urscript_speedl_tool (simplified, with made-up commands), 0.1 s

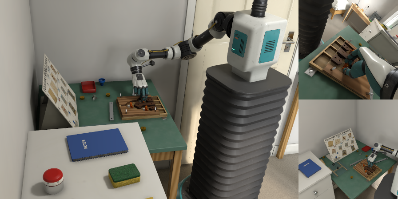R 18 934 1682, 5 100 -8, 33 -9 -94, 18, tips 15 31 125, 24 63 125, 6 64 125, -10 41 62, -21 40 56. Base. Camera 978, 3 49 87, 100 -6 0

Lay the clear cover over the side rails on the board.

speedl(in_tool([0.000, 0.000, 0.000, 0.00, 0.00, 0.00]), a=5)
rq_move(206)
set_thumb([0.000, 0.000, 0.000])
set_index([0.000, 0.000, 0.000])
set_middle([0.000, 0.000, 0.000])
set_ring([0.001, 0.000, 0.017])
set_little([-0.004, -0.001, 0.017])
set_base([0.000, 0.000, 0.00])
